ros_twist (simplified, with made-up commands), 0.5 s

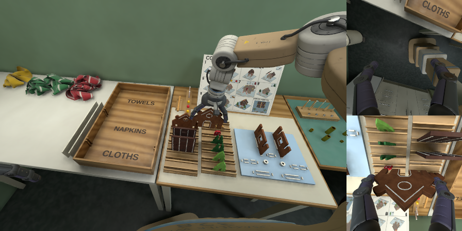R 462 -279 160, 1 0 -100, 38 93 1, 126, tips 0 -74 146, 0 74 146. L 292 330 313, 0 0 -100, 0 -100 0, 121, tips 0 69 146, 0 -69 147. Base. Camera 92 -20 673, 63 -17 -76, -26 -97 0

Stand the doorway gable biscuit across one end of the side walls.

right_twist: {linear: {x: -0.112, y: -0.223, z: 0.054}, angular: {x: 0.00, y: 0.00, z: 0.00}}
right_gripper: {position: 0.117}
right_thumb: {thumb_x: 0.000, thumb_y: 0.000, thumb_z: 0.000}
right_index: {index_x: 0.000, index_y: 0.000, index_z: 0.000}
left_twist: {linear: {x: 0.000, y: -0.001, z: 0.000}, angular: {x: 0.00, y: 0.00, z: 0.00}}
left_gripper: {position: 0.120}
left_thumb: {thumb_x: 0.000, thumb_y: 0.000, thumb_z: 0.000}
left_index: {index_x: 0.000, index_y: 0.000, index_z: 0.000}
cmd_vel: {linear: {x: 0.000, y: 0.000}, angular: {z: 0.000}}
